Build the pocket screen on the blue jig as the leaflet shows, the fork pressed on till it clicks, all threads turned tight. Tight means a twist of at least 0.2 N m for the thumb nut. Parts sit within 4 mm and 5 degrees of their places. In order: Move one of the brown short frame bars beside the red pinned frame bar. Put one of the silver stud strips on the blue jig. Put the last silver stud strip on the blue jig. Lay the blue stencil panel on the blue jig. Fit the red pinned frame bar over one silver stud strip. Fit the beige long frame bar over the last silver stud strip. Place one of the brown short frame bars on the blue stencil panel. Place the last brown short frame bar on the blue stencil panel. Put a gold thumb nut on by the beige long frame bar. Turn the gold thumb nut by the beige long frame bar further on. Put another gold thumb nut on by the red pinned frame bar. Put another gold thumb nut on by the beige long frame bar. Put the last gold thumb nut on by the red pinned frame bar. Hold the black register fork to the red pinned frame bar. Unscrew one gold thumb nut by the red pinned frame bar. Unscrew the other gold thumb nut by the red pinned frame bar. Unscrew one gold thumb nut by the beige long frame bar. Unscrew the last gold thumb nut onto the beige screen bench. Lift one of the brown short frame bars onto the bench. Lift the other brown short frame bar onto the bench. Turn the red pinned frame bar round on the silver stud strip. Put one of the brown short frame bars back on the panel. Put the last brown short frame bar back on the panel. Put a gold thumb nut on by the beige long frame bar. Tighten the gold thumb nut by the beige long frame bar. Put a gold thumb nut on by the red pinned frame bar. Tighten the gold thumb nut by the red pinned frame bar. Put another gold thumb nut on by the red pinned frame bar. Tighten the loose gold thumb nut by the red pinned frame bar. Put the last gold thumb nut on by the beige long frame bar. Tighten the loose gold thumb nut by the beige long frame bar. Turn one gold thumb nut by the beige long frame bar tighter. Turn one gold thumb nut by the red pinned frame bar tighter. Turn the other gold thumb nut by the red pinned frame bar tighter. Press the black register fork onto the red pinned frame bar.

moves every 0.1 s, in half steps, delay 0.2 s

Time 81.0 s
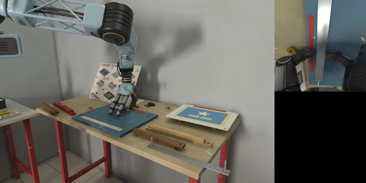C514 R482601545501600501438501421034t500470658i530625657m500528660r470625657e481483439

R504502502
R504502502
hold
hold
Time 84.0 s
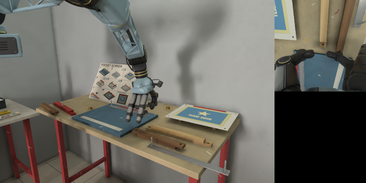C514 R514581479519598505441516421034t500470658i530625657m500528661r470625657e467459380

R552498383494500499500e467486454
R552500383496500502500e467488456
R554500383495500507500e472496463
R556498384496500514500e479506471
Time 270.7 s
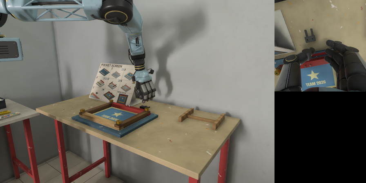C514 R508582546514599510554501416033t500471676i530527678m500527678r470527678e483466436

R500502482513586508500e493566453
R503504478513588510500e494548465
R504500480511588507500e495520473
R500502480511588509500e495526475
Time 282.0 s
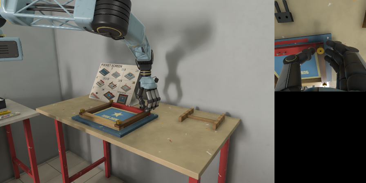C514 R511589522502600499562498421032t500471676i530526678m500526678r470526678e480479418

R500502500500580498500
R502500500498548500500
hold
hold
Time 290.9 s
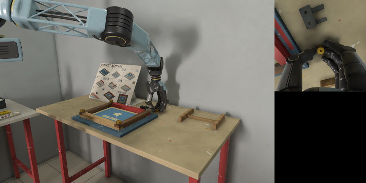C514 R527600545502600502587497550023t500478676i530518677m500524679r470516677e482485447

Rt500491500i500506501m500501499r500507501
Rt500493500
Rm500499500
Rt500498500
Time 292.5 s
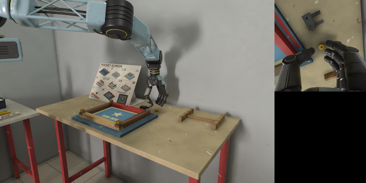C514 R525589546503600502593497537032t500470675i530526678m500526677r470526678e482479445

R483484504506576499500e501488488
R483488504506576499500e500490484
R483488504508576499500
R481492504508574499500
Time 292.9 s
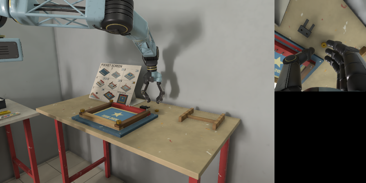C514 R522585547505600504599496485034t500470676i530527678m500527678r470527678e483475442

R483492504510574499500
R481494504510574499500e500496486
R484494502510574499500e500500486
R481496504512574501500e498514480
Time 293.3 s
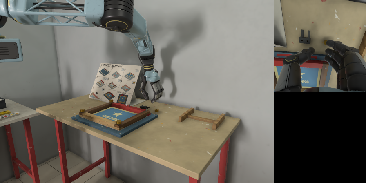C514 R518583548508599507578498437034t500470676i530527678m500527678r470527678e483472440

R481500504514574502500e499524478
R483500504514574502500e498522480
R483498504514574500500e498516482
R483498504516574502500e498512482
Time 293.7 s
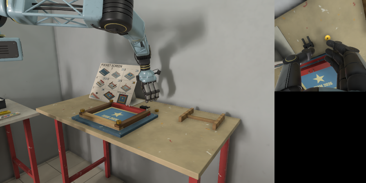C514 R515583548512599510536505407034t500470676i530527678m500527678r470527678e483474436

R481500504516574502500e498516484
R484500502518574502500e496524479
R483500504518576502500e495530477
R483500504520576504500
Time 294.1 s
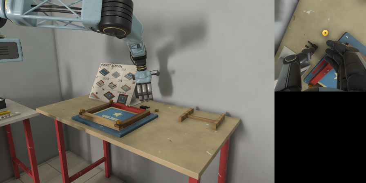C514 R511582549516598513485516402034t500470676i530527678m500527678r470527678e482477432

R481502506521576507500
R481500504524576505500e492540479
R481502504524576505500e489552475
R479500504525578507500
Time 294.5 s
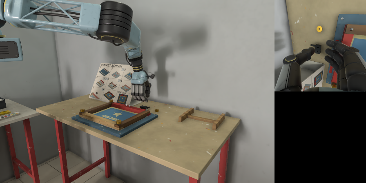C514 R508582550521596517437527427034t500470676i530527678m500527678r470527678e481484428

R479502506527580509500
R479502504527578509500
R481502506527572509500e486546484
R483500504525566509500e491524489
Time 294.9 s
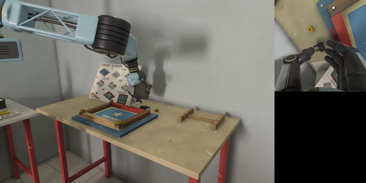C514 R504582551526594521408531477034t500470676i530527678m500527678r470527678e479494423

R483500504525562509500e495512491
R481500504525560509500e500496496
R479500506525560509500e500498496
R479498506527560511500e502490496
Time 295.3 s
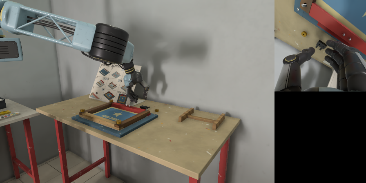C514 R501582552530592525406524526034t500470676i530527678m500527678r470527678e477501420

R477502505527560511500e499502494
R469500506529556511500e496506496
R444502514529550511500e498508500
R423500521518538516500e506494521
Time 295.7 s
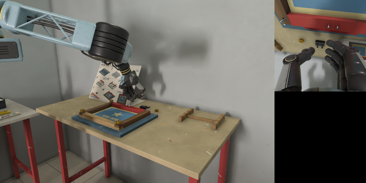C514 R497582553535589528425509565034t500470676i530527678m500527678r470527678e477500420

R404498529499520526500e506504549
R397496534480504536500e507506575
R389500537467498542500e510500604
R387500537462498546500e508494622
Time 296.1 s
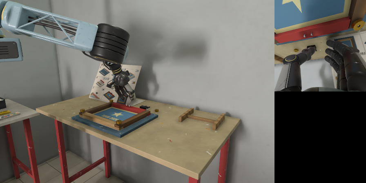C514 R480582558529592528441494581034t500470676i530527678m500527678r470527678e477501423

R395508536467498538500e501502611
R416518528477498525500e494512586
R450530516486500513500e492518551
R477532505493500505500e491522523
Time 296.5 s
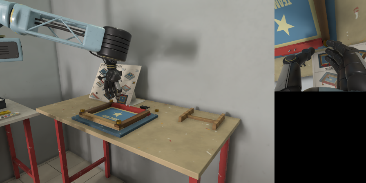C514 R458584564503600506442496581034t500470676i530527678m500527678r470527678e478501444

R494522499e495514505
hold
R500500500
hold
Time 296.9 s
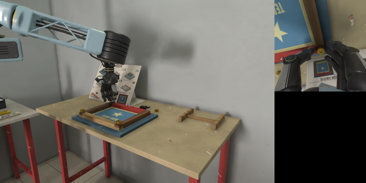C514 R454589565499600502442498581034t500470676i530527678m500527678r470527678e477505451

Rt500501500
R502500502500488500500t500504500i500497500m500496500r500497500
R505502505500468502500t500506500i500496500m500495500r500493500
R505502505500446502500i500496500m500495500r500496500
R504502502500428500500t500506500i500496500m500495500r500496500e505478509
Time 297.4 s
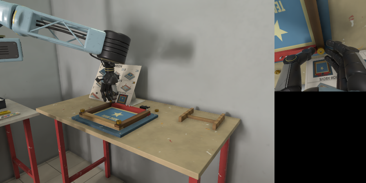C514 R454589566499600502437498578030t500472676i530526678m500526678r470526678e477504451

R502500500500418500500t500505500i500496500m500499500r500496500
R502498500500414500500i500496500m500500499r500496500
R502498502500412500500t500501499i500501500m500498499r500501500e507470511
R500500502500412502500t500505498i500499500m500494499r500499500
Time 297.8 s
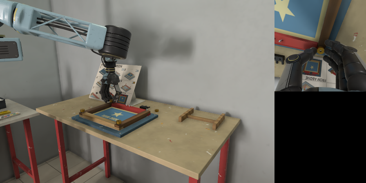C514 R454589566498600501407498538022t500478676i530521678m500523679r470521678e478500453

R500500502500414502500t500510496i500497499m500491498r500497499
R502498502500414500500t500513495i500495498r500495498e505474511
R500500500500412500500t500511496m500490497
R498498500500412502500t500511496i500497499m500489497r500497499e503480510
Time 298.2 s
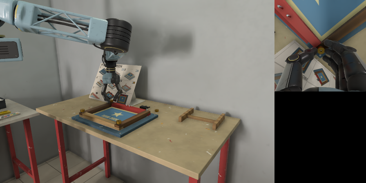C514 R455589567498600499403498477021t500480675i530519677m500524679r470519677e479494456

R498498500500410502500m500488497
R498500500500410500500
R500498500500410500500i500499500e503476510
R500498500500410500500
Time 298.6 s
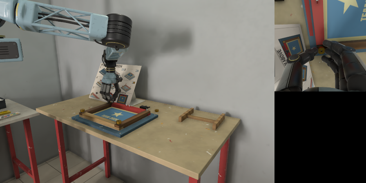C514 R454589567498600498435497424020t500481675i530516676m500525679r470515676e480489459

R500500498500410500500e501484506
R500498498500410500500
R498500498500410502500m500487496r500499500
R500500498500410502500e501480506
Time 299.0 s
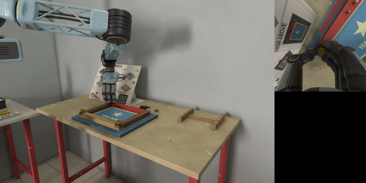C514 R454589567500600497492497400020t500482675i530515676m500524679r470515676e480484462

R500500496500410500500
R500500496500410500500e502482500
R502500496500410500500t500509497
R502500496500410500500e502484498
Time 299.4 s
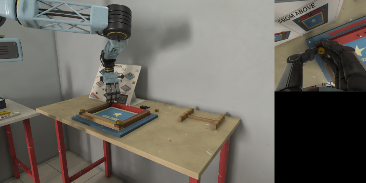C514 R453589567501600498553497415019t500481675i530515676m500524679r470514676e480480463

R504500496500410500500t500508497r500501500
R502500496500410500500m500489496e500488500
R502500496500410500500i500501500
R502500496500410500500
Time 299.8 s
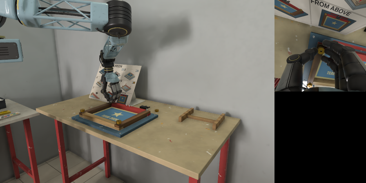C514 R453589567502600499593497463020t500481675i530515676m500523679r470514676e480477464

R502500496500412500500t500509497e502484496
R504500498500414502500t500510496i500499500m500489496r500499500
R504500498500414502500m500488496e500494498
R504498498500414500500
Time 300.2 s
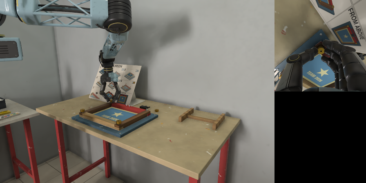C514 R453589566503600500597497525020t500481675i530516676m500523679r470515676e481473464

R504500498500414500500
R504502498500414500500e502490500
R504500500500416500500t500509497
R504500500500416500500
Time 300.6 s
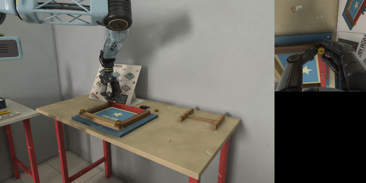C514 R453589566502600501565498576019t500481675i530515676m500523679r470514676e481470464

R504498500500416500500e502490500
R502500500500416502500
R502500500500438502500
R502500502500470500500
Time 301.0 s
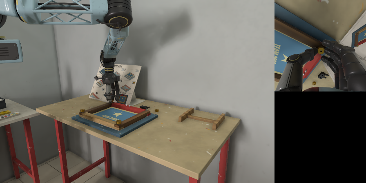C514 R454589566501600502511498599019t500481675i530515676m500523679r470514676e481468464

Ri500501500r500501500
hold
Rt500509497
Rt500506498m500492498
R500498500500510500500t500502499m500498499
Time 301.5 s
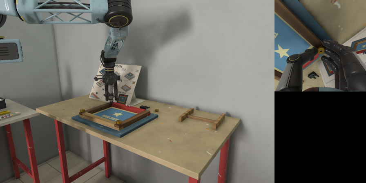C514 R454589566500600502490498600019t500481675i530515676m500523679r470515676e481467465

R500498500500526500500t500499500m500501500
R500498502502552500500e502508496
R498500502502574500500t500499500i500501500m500501500r500501500
R498500500500584500500t500499500i500502500r500502500e500516496
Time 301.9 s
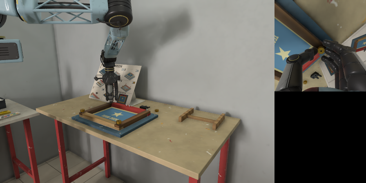C514 R454589566500600502508498600022t500479676i530516676m500525679r470515676e481467464

R498500500500586498500t500497500i500504500m500504500r500504500
R498500502500586498500t500493500i500507501r500508501
R498500502500584500500t500492500i500507502m500502500r500508502e500512498
R498500502500584500500t500495500i500506502m500499500r500507502
